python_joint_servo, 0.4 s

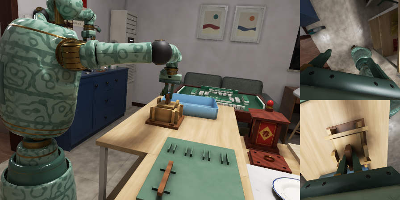R joints 113 44 -103 85 -114 102 -24, 580 -277 138, 0 0 -100, -53 85 0, 15. L joints 2 125 30 111 164 -111 70, 410 347 330, 0 0 -100, 0 -100 0, 110. Torso joints 233. Base. Camera -219 -1045 392, 64 73 -25, 76 -64 9
right.servo_j([1.974, 0.767, -1.803, 1.483, -1.990, 1.788, -0.416])
right.gripper.move(0.015)
left.servo_j([0.039, 2.181, 0.520, 1.939, 2.863, -1.944, 1.229])
left.gripper.move(0.110)
torso.move(0.233)
base.move(0.000, 0.000, 0.000)

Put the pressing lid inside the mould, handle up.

right.servo_j([1.909, 0.767, -1.800, 1.482, -2.004, 1.724, -0.382])
right.gripper.move(0.000)
